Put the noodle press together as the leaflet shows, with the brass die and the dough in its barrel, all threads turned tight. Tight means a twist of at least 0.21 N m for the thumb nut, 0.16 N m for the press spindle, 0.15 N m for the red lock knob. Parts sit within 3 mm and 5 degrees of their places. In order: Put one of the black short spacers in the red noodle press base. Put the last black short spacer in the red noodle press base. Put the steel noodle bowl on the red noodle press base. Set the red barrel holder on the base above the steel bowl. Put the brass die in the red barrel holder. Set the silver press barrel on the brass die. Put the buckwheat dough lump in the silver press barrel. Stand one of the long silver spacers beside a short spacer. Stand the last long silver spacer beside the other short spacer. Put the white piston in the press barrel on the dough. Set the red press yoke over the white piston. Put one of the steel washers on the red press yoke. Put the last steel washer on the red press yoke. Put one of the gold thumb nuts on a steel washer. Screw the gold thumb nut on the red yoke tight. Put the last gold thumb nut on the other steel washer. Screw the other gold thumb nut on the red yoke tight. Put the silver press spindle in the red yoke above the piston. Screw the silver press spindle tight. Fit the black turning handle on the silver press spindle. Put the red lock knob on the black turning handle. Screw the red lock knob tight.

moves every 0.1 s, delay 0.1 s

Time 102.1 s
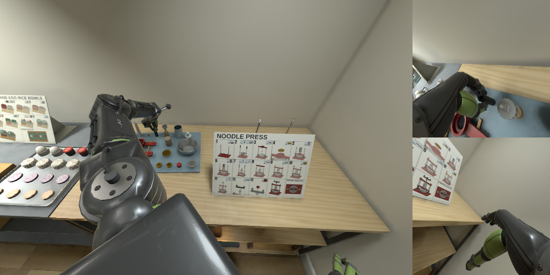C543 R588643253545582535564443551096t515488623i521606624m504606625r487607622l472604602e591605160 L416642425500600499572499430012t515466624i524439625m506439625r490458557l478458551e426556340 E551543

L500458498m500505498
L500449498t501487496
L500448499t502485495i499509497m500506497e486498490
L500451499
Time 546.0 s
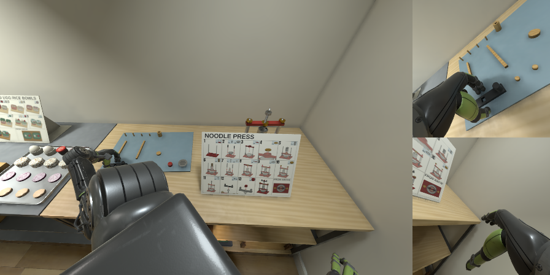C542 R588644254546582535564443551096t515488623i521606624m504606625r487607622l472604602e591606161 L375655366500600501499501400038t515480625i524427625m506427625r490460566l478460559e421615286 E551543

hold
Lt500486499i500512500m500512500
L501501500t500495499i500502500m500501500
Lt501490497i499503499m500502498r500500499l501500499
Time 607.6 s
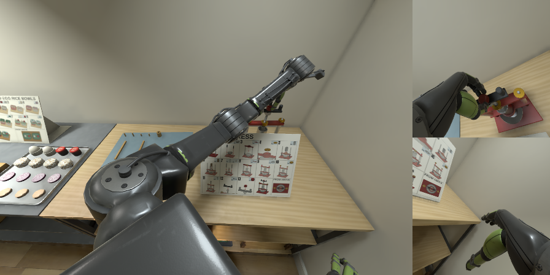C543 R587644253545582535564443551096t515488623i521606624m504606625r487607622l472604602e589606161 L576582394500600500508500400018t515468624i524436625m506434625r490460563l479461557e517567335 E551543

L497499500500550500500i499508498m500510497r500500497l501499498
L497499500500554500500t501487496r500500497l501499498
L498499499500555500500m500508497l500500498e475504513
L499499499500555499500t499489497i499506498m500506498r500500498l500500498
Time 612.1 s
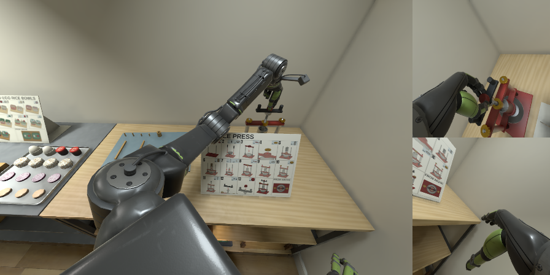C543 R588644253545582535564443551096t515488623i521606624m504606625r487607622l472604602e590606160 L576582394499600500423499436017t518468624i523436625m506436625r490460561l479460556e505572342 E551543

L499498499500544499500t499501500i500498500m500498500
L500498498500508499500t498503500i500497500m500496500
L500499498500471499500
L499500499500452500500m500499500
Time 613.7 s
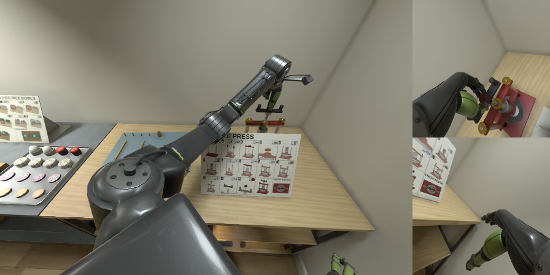C543 R588644253545582535564443551096t515488623i521606624m504606625r487607622l472604602e590606160 L576582394499600500432500427016t521467624i523435625m506437625r490460562l479460556e505573342 E551543

L500498499500531499500r500500497l500500498
L500497499500521499500t491488496r500499497l500500498
L500498498499516499500
L500498498500511499500t489488495m501504498r499499498l500499498
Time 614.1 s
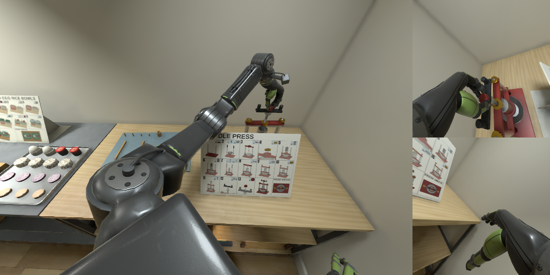C543 R588644253545582535564443551096t515488623i521606624m504606625r487607622l472604602e590606160 L576582395500600500407500463015t521467624i523436625m505437624r491460558l479461553e504569343 E551543

hold
L500498498500502500500
Lt489487495r500498499l500499499
Li500505498
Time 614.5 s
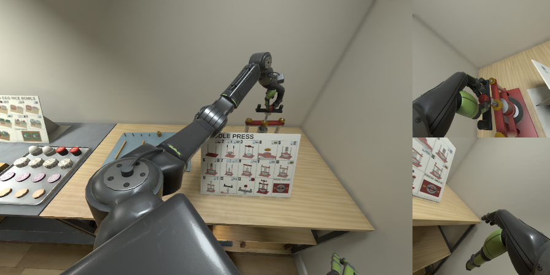C543 R588644253545582535564443551096t515488623i521606624m504606625r487607622l472604602e590606161 L576582394500600500405500470016t519468624i523438625m506436625r490459557l479459551e504568343 E551543

Lt494488496i500504498
L499498500500495500500t496494498i500502499m500503499r500501500
L499498500500488500500t500501500i499499501m500499500l500501501
L498498500500478500500t500502500i499497501m500498500
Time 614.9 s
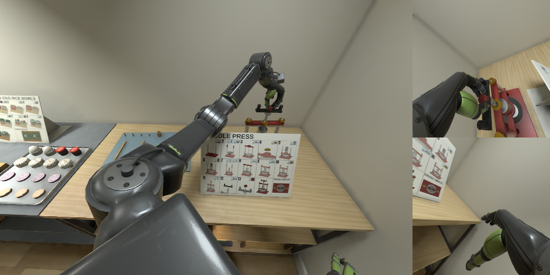C543 R588644253545582535564443551096t515488623i521606624m504606625r487607622l472604602e590606161 L577582394500600500406500465017t519468624i524438624m506436625r490458556l478459551e504569343 E551543

L498499500500469500500t500503500i499496500m500496500
L498500499500460501500
L499499498500452501500i500499500m500499500
L500499498500447500500
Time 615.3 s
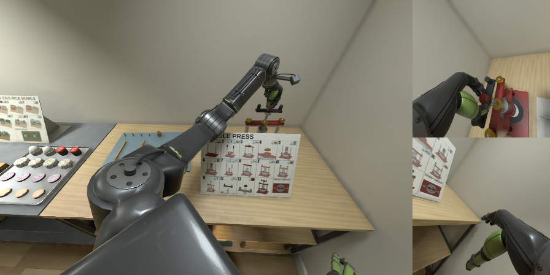C543 R588644253545582535564443551096t515488623i521606624m504606625r487607622l472604602e590606160 L576582394500600500436500423024t519472624i523433625m506432625r490458556l478460552e506573341 E551543

L501499499500445500500m500501500
L500499499501459501500
L499498498501482501500t499501500i500499500r500500502l501500501
Lt498502500i500498500m500499500r500500504l501501503
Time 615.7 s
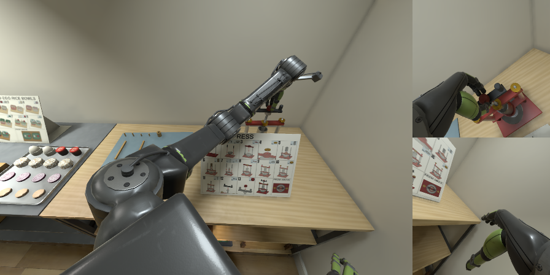C543 R587644253545582535564443551096t515488623i521606624m504606625r487607622l472604602e590606161 L576582395500600501497501400024t519472624i523434625m506433625r490459556l478460552e515569336 E551543

Lr500501503l501501503
L499499500500500500500t498502500l500501503
Lt498502500r500500502l501501503
Lr500500502l500500502
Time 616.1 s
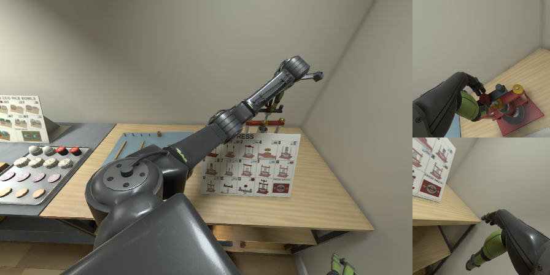C543 R588644253545582535564443551096t515488623i521606624m504606625r487607622l472604602e590606160 L576582395500600501498501400027t517474624i523432625m506432625r490459560l478461555e516569336 E551543

L500500499t499501501r500500502l500500502
L501500499t499497501i501504500m500504501r500501505l500500503
hold
L499499499500500500500t500495500i500505500m500504500
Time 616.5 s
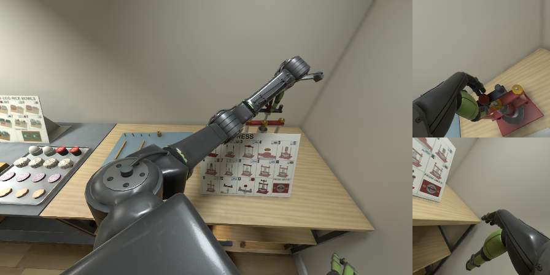C543 R588644253545582535564443551096t515488623i521606624m504606625r487607622l472604602e590606161 L577583395500600501498501400025t515474625i524434625m506434625r490460565l479461559e516569336 E551543

L499499499t500494500i500505500m500506500
Li500505500m500501500
Lt500495498i499502499m500503498
L499499499t501486495i498506497m500507496r500499498l500499498
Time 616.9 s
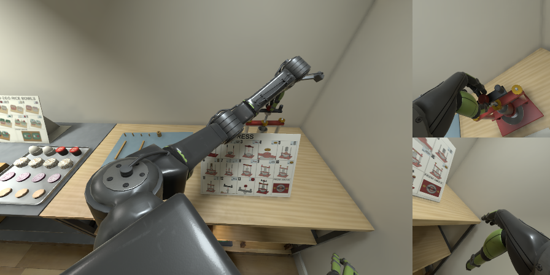C543 R588644253545582535564443551096t515488623i521606624m504606625r487607622l472604602e590606161 L577583395500600501498501400018t515470624i524437625m506436625r490460566l479461559e516568336 E551543

Lt502477491i498511496m500512495r500500497l501500497
L499498499500502500500t503476491i498512496m500513495r500500497l501499497
L499498499500512500500r500500497l501499497e490503506
L499498499500523500500r500500497
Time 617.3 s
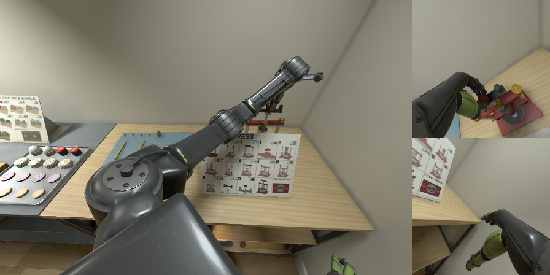C543 R588644253545582535564443551096t515488623i521606624m504606625r487607622l472604602e590606161 L577583395500600500491500400016t516468624i524438625m506437625r490460563l479460556e514569337 E551543

L498498499500528499500r500500497l500500498
L499498499500528499500t500477491r500500497l500500498
L500498499500528500500
L501497498500526500500t494477491m500509496r500499497l500499498
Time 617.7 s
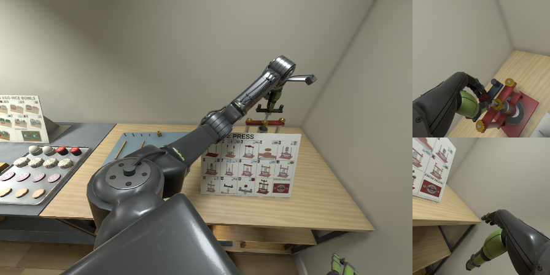C543 R588644253545582535564443551096t515488623i521606624m504606625r487607622l472604602e590606160 L577583395499600501451500413014t523468624i523438625m506439624r491460559l479460553e507573340 E551543

L501497498500519499500
L500497498500512499500t490478491l500499498
L499497498500510500500r499499499l500499499
L500498498500498500500
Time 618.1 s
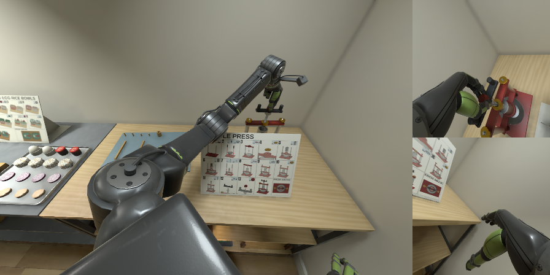C543 R588644253545582535564443551096t515488623i521606624m504606625r487607622l472604602e590605160 L577583395500600501433500426013t523467623i523439625m506439624r490459557l478459551e505573341 E551543

Lt488478491r499499499
hold
Lt488478491r500498499
hold
L499498499t494486496i500507498m500506498r500499500
Lt498497499i500502499m500502499r500501500
Lt500501500i500498500m500499500
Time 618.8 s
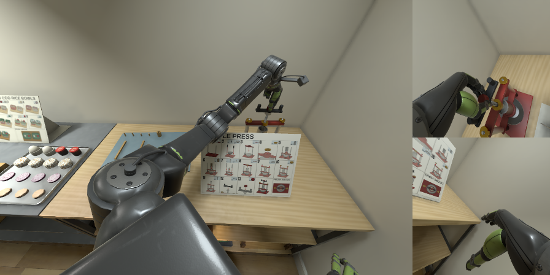C543 R588644253545582535564443551096t515488623i521606624m504606625r487607622l472604602e590606160 L577583395500600501437501422014t522468624i523439625m506439625r490457556l478458551e505573341 E551543

Lt500503500i499496500m500496500
Lt498506500i500493500m500493500r500501501l500500501
Lt495508500m500492500r500501504l501502503
Lt494506500i501496500m500495500l501503504
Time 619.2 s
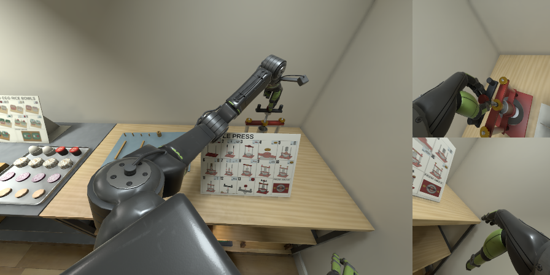C543 R588644253545582535564443551096t515488623i521606624m504606625r487607622l472604602e590606161 L577583395500600501437501423027t520474624i523432625m506431625r490459558l478459552e505573341 E551543

Lt495503500r500501507l501503504
L499496499l500501505
L499486499i500499500r500500504l500499503
L499475499t499509501i500490501m501491501r500500502l500499503
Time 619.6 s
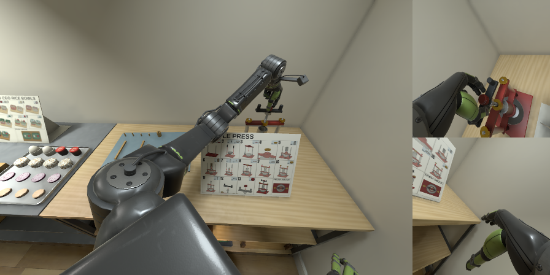C543 R588644253545582535564443551096t515488623i521606624m504606625r487607622l472604602e590606160 L577581395500600501437500422032t516477624i524430625m506430625r490460564l479461558e506572341 E551543

L496464501t499521501i500478501m501479501
L489460504t500522500i500478500m500478500r500500501
L477465510
L467472516
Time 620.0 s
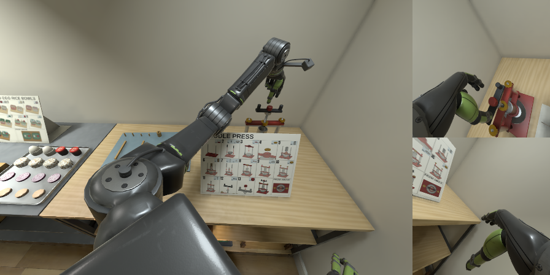C543 R588644253545582535564443551096t515488623i521606624m504606625r487607622l472604602e590606161 L574567396500600501437501423074t515498625i524408626m506408626r490460566l479461560e506562343 E551543

L464478518m500499500
L467483515
L476488510
L485491506
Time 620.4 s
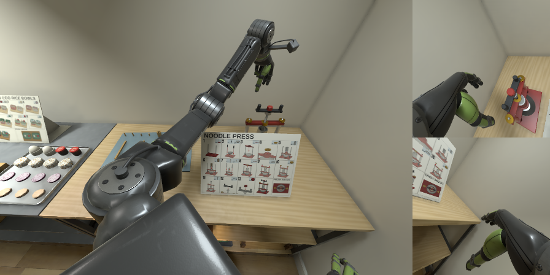C543 R588644253545582535564443551096t515488623i521606624m504606625r487607622l472604602e590606160 L559558404500600500437501423080t515501624i524406625m506406625r490460566l479461560e500558347 E551543

hold
L498497499
hold
hold
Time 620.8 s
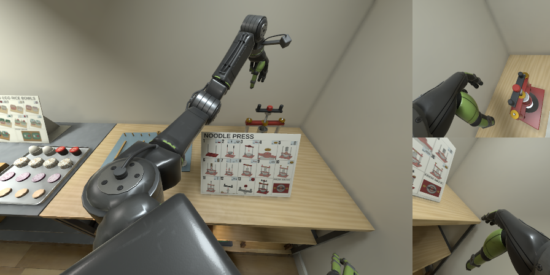C543 R588644253545582535564443551096t515488623i521606624m504606625r487607622l472604602e590606161 L557557405500600500437500423080t515501624i524406625m506406625r490460566l479461560e499557347 E551543

L500499499
hold
hold
hold
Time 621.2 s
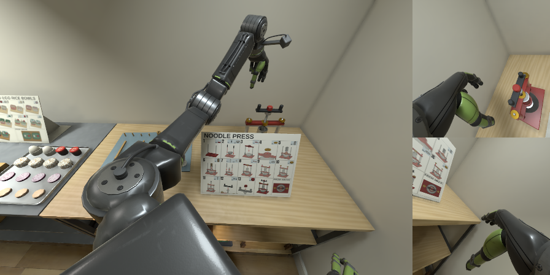C543 R588644253545582535564443551096t515488623i521606624m504606625r487607622l472604602e590606160 L557557405500600500437500423080t515501624i524406625m506406625r490460566l479461560e499557347 E551543

hold
hold
hold
hold
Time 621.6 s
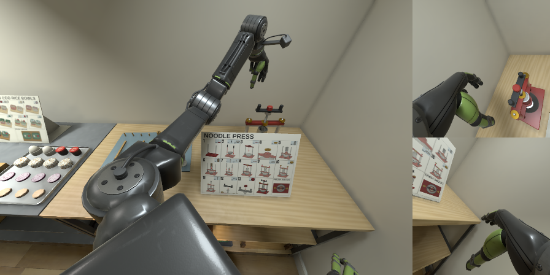C543 R588644253545582535564443551096t515488623i521606624m504606625r487607622l472604602e590606160 L557557405500600501437500423080t515501624i524406625m506406625r490460566l479461560e499557347 E551543

done
